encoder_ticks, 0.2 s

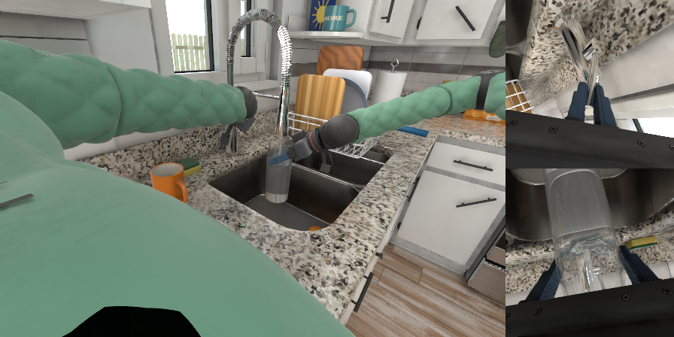R joints 96 69 -108 130 29 -51 75, 743 -288 59, 81 17 -56, -21 98 0, 82. L joints 99 15 -102 92 36 -39 35, 909 -245 152, 71 -56 -44, 70 44 57, 12. Torso joints 629. Camera 361 278 365, 58 -67 -46, -75 -66 2
3145,2831,820,3530,2376,1470,2901,82,3171,2214,882,3099,2456,1605,2446,12,629

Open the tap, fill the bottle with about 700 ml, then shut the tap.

3145,2832,821,3531,2375,1470,2901,60,3170,2213,882,3098,2447,1600,2448,10,629
